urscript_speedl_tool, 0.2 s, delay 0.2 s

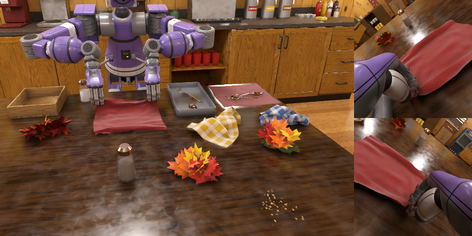R -329 454 1090, 0 100 0, 23 0 -97, 0, tips 16 43 122, 22 57 125, 4 57 124, -12 54 122. L -116 454 1130, 0 100 -1, -13 1 99, 0, tips 15 -45 122, 21 -57 125, 4 -55 124, -13 -53 121. Base. Camera 1258, 0 44 90, 100 0 0

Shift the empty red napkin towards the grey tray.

speedl(in_tool([0.004, -0.059, 0.022, 0.00, 0.00, 0.00]), a=5) # right
rq_move(255) # right
set_thumb([0.000, 0.000, 0.000]) # right
set_index([0.000, 0.000, 0.000]) # right
set_middle([0.000, 0.000, 0.000]) # right
set_ring([0.000, 0.000, 0.000]) # right
speedl(in_tool([0.003, 0.058, 0.024, 0.00, 0.00, 0.00]), a=5) # left
rq_move(255) # left
set_thumb([0.000, 0.000, 0.000]) # left
set_index([0.000, 0.000, 0.000]) # left
set_middle([0.000, 0.000, 0.000]) # left
set_ring([0.000, 0.000, 0.000]) # left
set_base([0.000, 0.000, 0.00])
